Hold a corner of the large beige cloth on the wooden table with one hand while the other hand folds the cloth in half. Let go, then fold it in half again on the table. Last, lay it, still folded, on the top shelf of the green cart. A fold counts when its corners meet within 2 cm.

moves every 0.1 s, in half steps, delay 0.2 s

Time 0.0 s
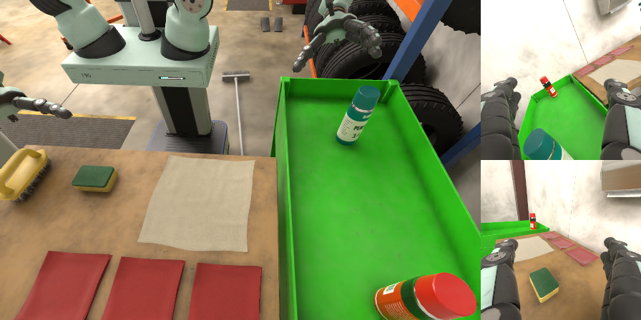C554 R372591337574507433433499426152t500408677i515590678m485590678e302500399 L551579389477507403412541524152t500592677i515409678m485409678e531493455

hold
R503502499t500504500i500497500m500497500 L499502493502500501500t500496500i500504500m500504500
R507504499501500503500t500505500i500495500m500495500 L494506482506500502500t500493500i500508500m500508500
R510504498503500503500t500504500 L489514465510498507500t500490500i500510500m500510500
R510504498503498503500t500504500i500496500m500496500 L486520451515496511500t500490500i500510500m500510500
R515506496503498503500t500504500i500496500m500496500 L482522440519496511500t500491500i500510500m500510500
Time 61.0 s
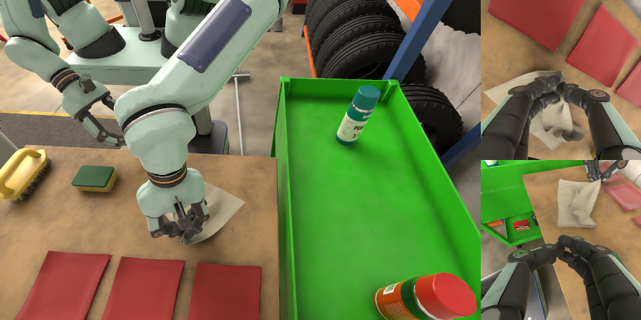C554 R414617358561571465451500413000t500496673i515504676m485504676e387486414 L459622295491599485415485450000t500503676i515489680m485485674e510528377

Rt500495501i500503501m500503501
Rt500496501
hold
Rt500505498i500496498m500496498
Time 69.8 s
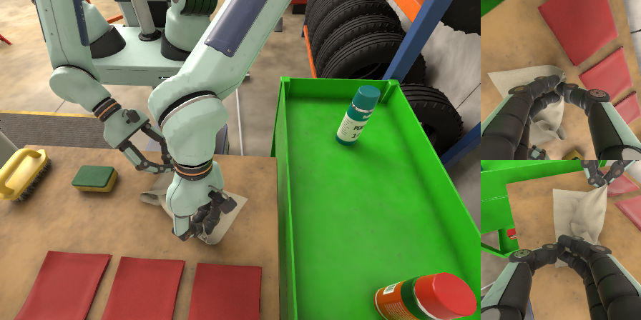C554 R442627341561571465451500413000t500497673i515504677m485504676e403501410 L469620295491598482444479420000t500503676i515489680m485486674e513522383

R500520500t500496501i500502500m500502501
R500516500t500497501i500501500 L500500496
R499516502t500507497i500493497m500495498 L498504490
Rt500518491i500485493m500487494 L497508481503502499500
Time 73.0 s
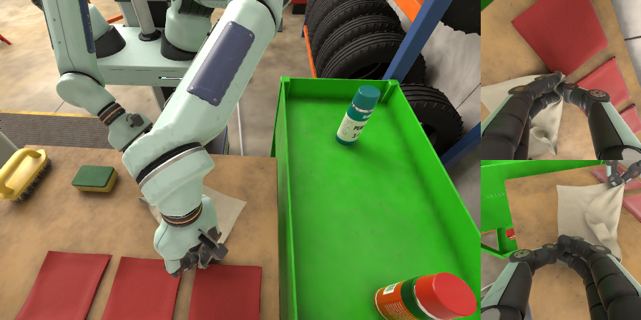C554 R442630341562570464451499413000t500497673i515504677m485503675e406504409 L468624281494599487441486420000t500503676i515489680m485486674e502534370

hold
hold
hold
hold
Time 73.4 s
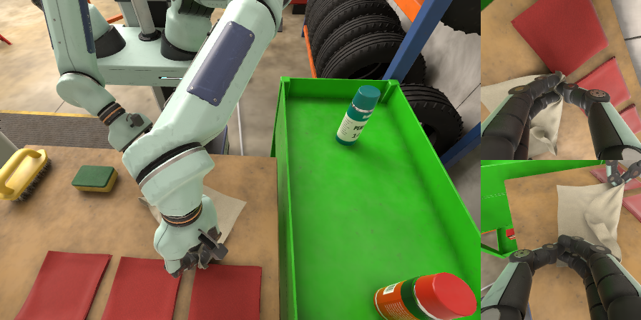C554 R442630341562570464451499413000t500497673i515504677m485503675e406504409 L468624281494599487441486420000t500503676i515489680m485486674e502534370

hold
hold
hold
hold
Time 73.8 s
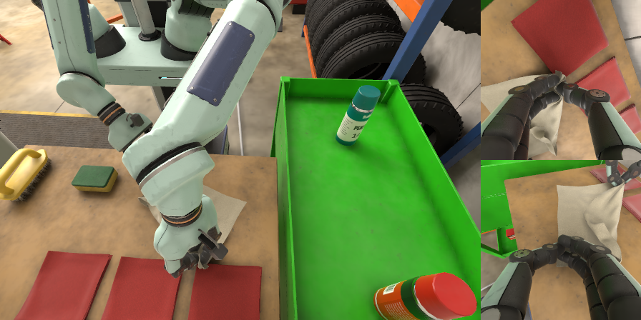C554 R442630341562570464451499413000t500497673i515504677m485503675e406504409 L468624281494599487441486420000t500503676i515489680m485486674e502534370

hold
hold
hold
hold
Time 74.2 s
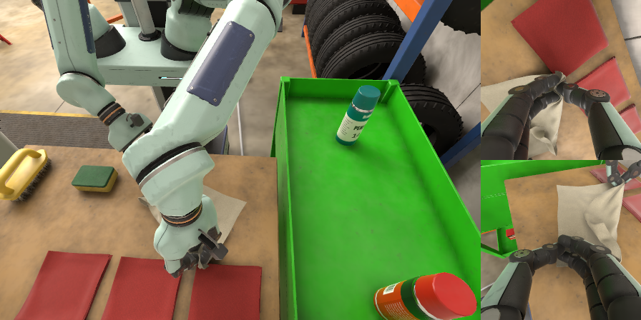C554 R442630341562570464451499413000t500497673i515504677m485503675e406504409 L468624281494599487441486420000t500503676i515489680m485486674e502534370

hold
hold
hold
hold
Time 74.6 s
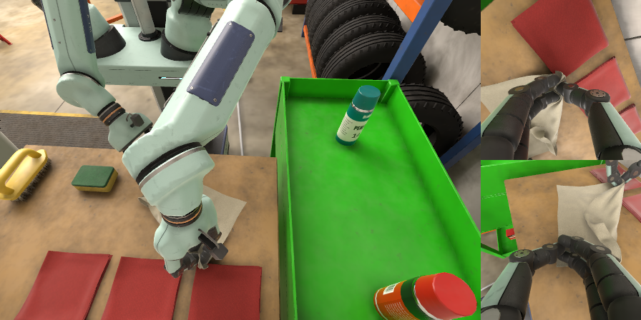C554 R442630341562570464451499413000t500497673i515504677m485503675e406504409 L468624281494599487441486420000t500503676i515489680m485486674e502534370

hold
hold
hold
hold
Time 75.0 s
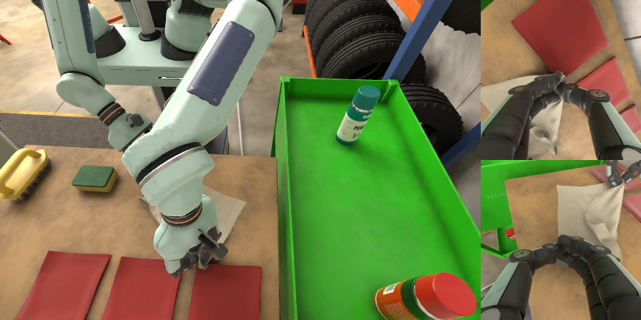C554 R442630341562570464451499413000t500497673i515504677m485503675e406504409 L468624281494599487441486420000t500503676i515489680m485486674e502534370

hold
hold
hold
hold
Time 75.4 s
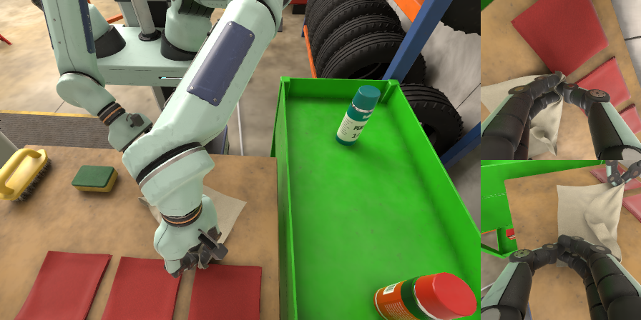C554 R442630341562570464451499413000t500497673i515504677m485503675e406504409 L468624281494599487441486420000t500503676i515489680m485486674e502534370

hold
L504498506499498502500
L508494512497496503500
L515486522493492506500
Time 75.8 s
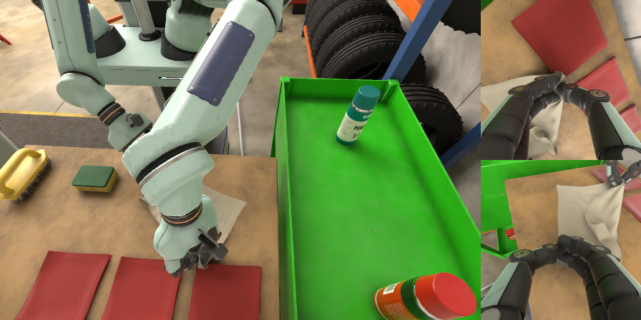C554 R442630341562570464451499413000t500497673i515504677m485503675e406504409 L468624281494599487441486420000t500503676i515489680m485486674e502534370

L520482530491490507500
L524480536490488509500e553462549
L524482541492488509500e552466551
L527490540492488508500e544470549
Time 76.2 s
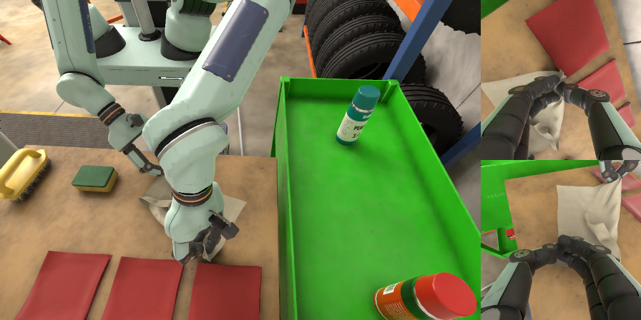C554 R442630341562570464451499413000t500497673i515504677m485503675e406504409 L470622285492598482446480418000t500503676i515489680m485486674e509528376

L527500540493490506500
L523510538495494507500
L523516534496496505500
L518518525498496504500
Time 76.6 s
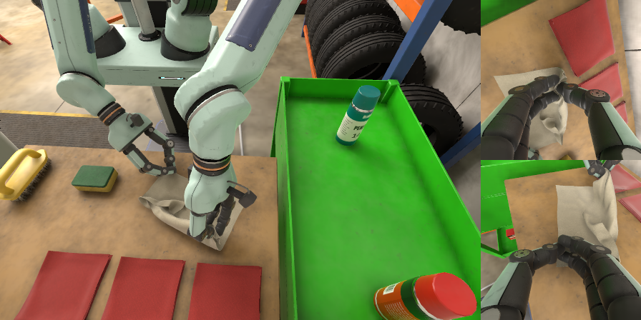C554 R442630341562570464451499413000t500497673i515504677m485503675e406504409 L476620295488596474455472415000t500503676i515489680m485486674e518521387

L511512515
L506506507
hold
hold
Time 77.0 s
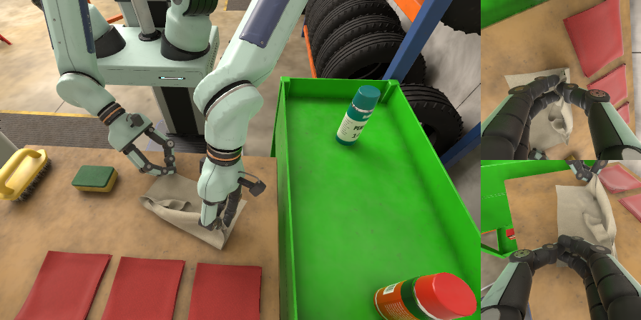C554 R442630341562570464451499413000t500497673i515504677m485503675e406504409 L479622300487595472457469415000t500503676i515489680m485486674e522520392

hold
hold
hold
hold
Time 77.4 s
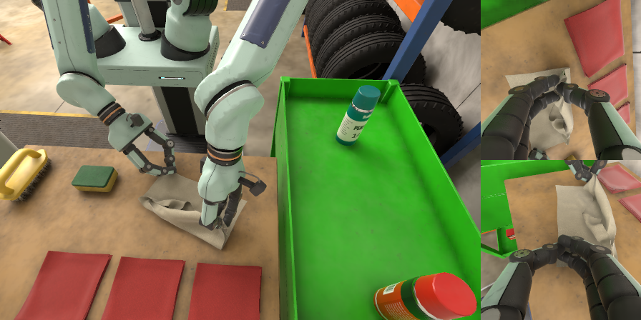C554 R442630341562570464451499413000t500497673i515504677m485503675e406504409 L479622300487595473457470415000t500503676i515489680m485486674e523520392

hold
hold
hold
hold
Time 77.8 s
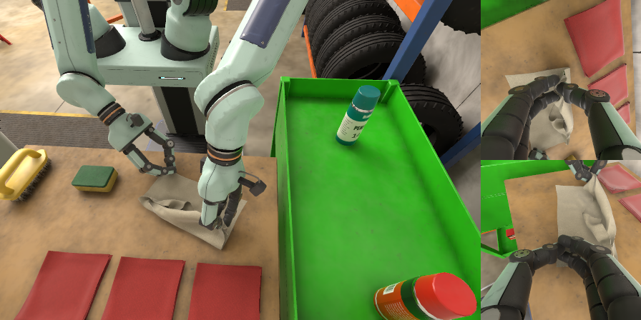C554 R442630341562570464451499413000t500497673i515504677m485503675e406504409 L479622300487595473457470415000t500503676i515489680m485486674e522520392

hold
hold
L503504503503498499500
L505510509508496497500
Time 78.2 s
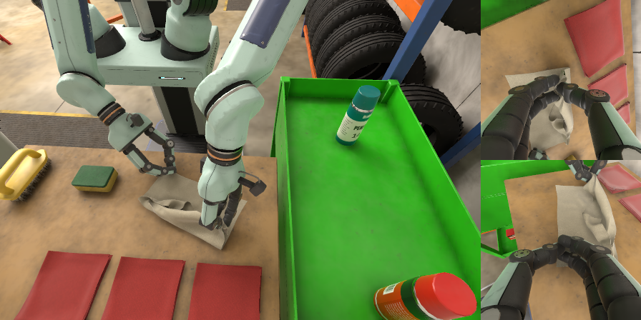C554 R442630341562570464451499413000t500497673i515504677m485503675e406504409 L479622300487595473457470415000t500503676i515489680m485486674e522520392

L507516514513492495500
L507522518521490492500
L508524517524488491500
L505524513524488491500
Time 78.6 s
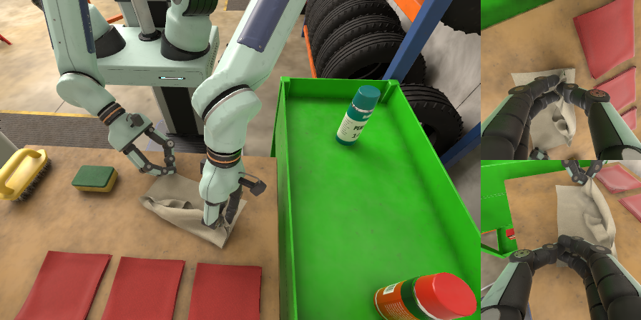C554 R442630341562570464451499413000t500497673i515504677m485503676e406504409 L480625302490597479460477411000t500503676i515489680m485486674e521520391

L505522509524490491500
L502520505522492490500
L501516503515496491500
L499510502509498495500
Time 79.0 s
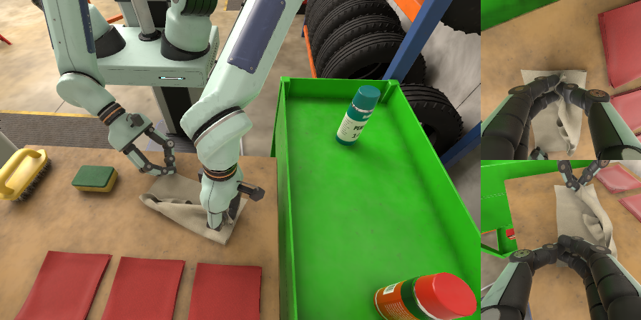C554 R442630341562570464451499413000t500497673i515504677m485503675e406504409 L482629305496600493466493406000t500503676i515489680m485485674e515522384

L502506501505498498500
hold
hold
L500506500512500497500t500475485i500530486
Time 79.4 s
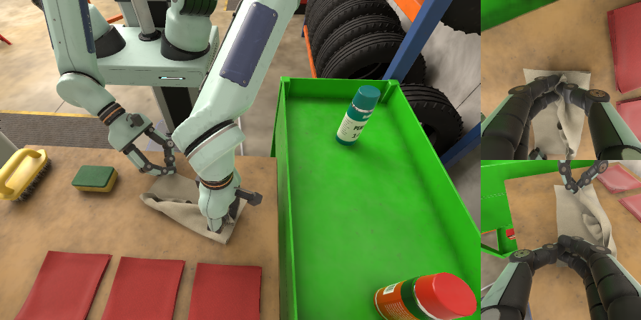C554 R442630341562570464451499413000t500497673i515504677m485503675e406504409 L482631306501600501468502405000t500503676i515489680m485485674e511524380

L501508503520500493500t500489492i500517492m500499500
L499508502515500496500t500516500i500491498m500485503
L500508504t500531501i500475498m500477504
L504504506497500501500t500532502i500471499m500479503
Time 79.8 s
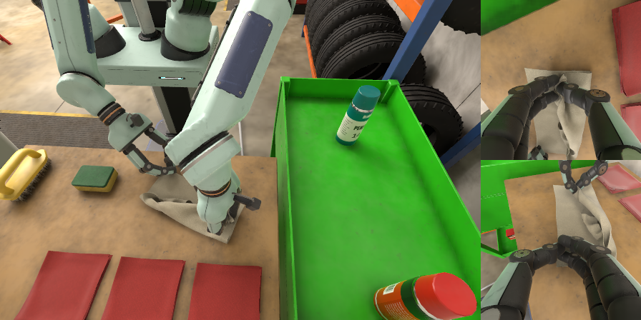C554 R442630341562570464451499413000t500497673i515504677m485503675e406504409 L482631307503599510468511406000t500504675i515489680m485484674e508527377

L502504505495500502500t500537502
L504508506496500500500t500530501i500491500
L504510506497500501500t500524500
L504510506t500516500
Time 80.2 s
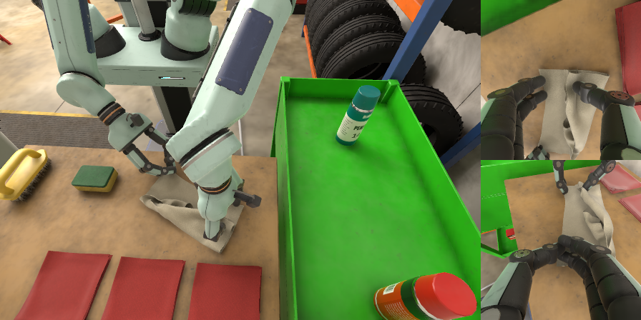C554 R442630341562570464451499413000t500497673i515504677m485503676e406504409 L482631308503600509468509406047t500532675i515463678m485463678e509526377

L504508506499500502500t500510501
L504508506t500504502
L504508506500500500500t500500502
L502508505t500496502
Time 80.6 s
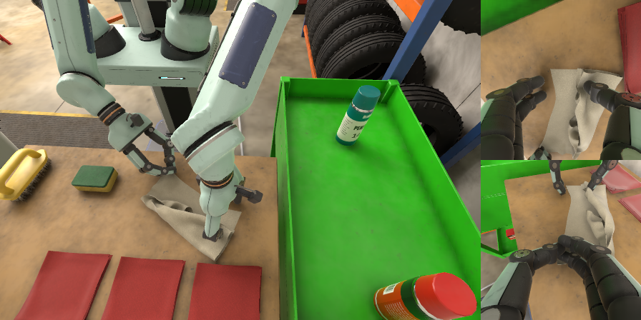C554 R442630341562570464451499413000t500497673i515504677m485503676e406504409 L483631309502600505468506405070t500554675i515461678m485461678e511524380

L503508508t500494501
L505508509502500501500t500492501
L505510509t500491501
L505510509t500491500
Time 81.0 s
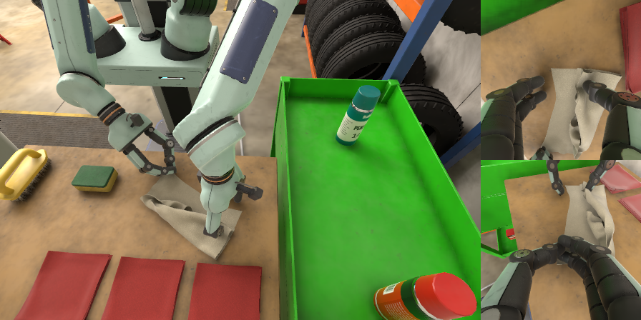C554 R442630341562570464451499413000t500497673i515504677m485503676e406504409 L483631310502600504468504405068t500552677i515461678m485461678e512523381

L505510509503500499500t500492500
L505510509t500493500
L503508508503500499500t500495500
L503508508
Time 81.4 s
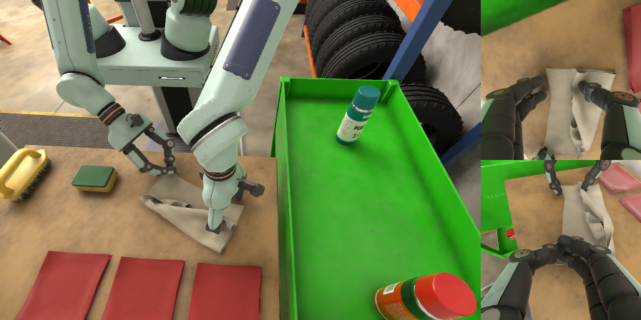C554 R442630341562570464451499413000t500497673i515504677m485503676e406504409 L484631312501600503468503405058t500542677i515461678m485461678e513522382

L503508508
L505508509502500501500
L503508508t500499500
hold
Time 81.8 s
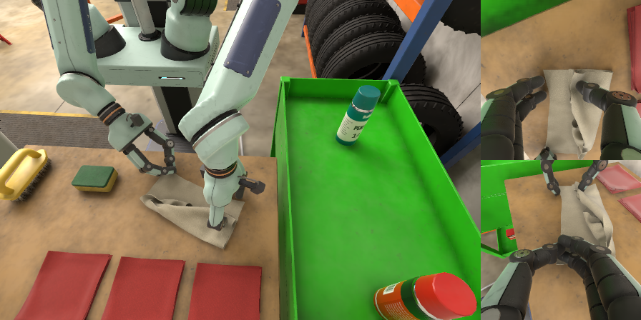C554 R442630341562570464451499413000t500497673i515504677m485503676e406504409 L484631313501600503468503405056t500539677i515461678m485461678e514521383

L501508503503500499500t500501500
hold
hold
L502508501
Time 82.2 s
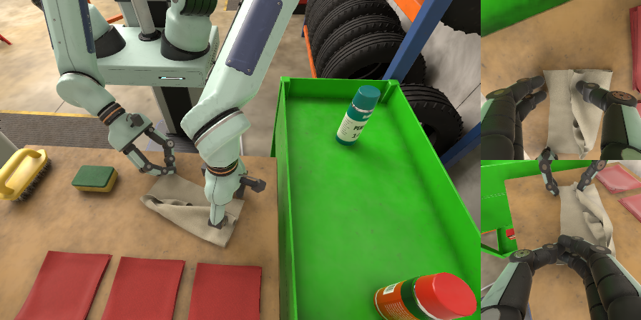C554 R442630341562570464451499413000t500497673i515504677m485503676e406504409 L484631314501600502468503405056t500539676i515461678m485461678e514521384

Lt500501500
L502506501t500499500i500502500m500501500
L502502501t500495500i500505500m500505500
L502496501t500492500i500509500m500508500
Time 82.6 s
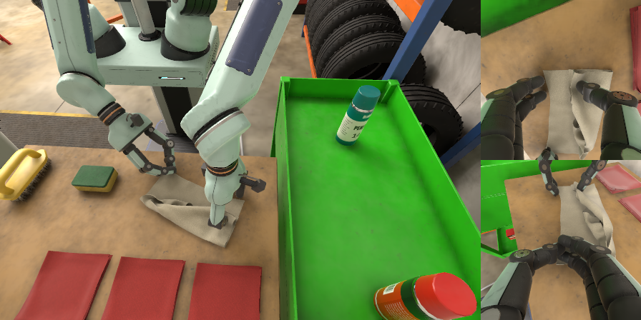C554 R442630341562570464451499413000t500497673i515504677m485503676e406504409 L484631314501600502468503405056t500539676i515461678m485461678e514521384

L501488498t500489500i500510500m500510500
L500480496t500489500i500511500m500511500
L497478492501502503500t500489500i500511500m500511500e502500501
L496480485502502505500t500501500i500503500m500503500e502506496
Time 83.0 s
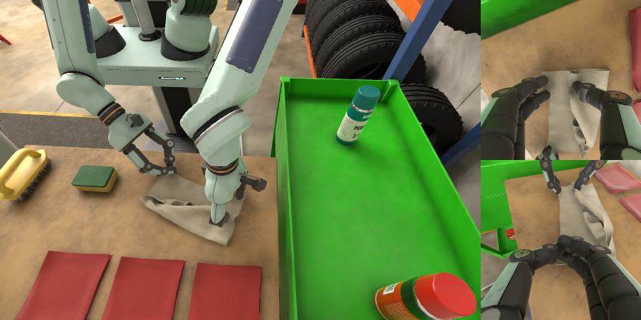C554 R442630341562570464451499413000t500497673i515504677m485503675e406504409 L484630314501600503468504405037t500530676i515470678m485470678e514520384

L494484478504504506500t500493498i500506498m500505499e498516488
L492488473506504507500t500499500i500502500m500501500
L491492470508504508500t500497501i500504501m500504501
L492494468508504508500t500498501i500503501m500503501
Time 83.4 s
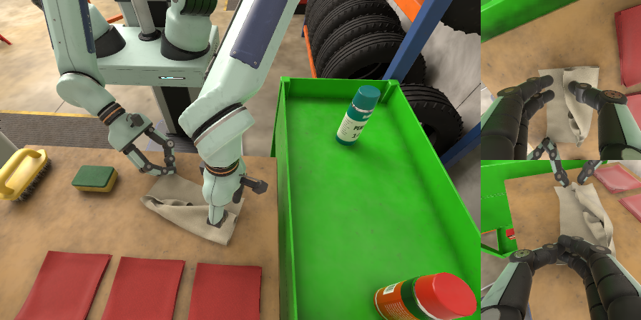C554 R442630341562570464451499413000t500497673i515504677m485503675e406504409 L484626311498600505466504406025t500524676i515477678m485477678e514521384

L492494468505506509500t500496499i500504499m500503499
L492496473503504508500t500485495i500512496m500511496
L493498480502504505500t500499500i500502500m500502500
L496498485503502503500t500496499i500504499m500505499e495522487
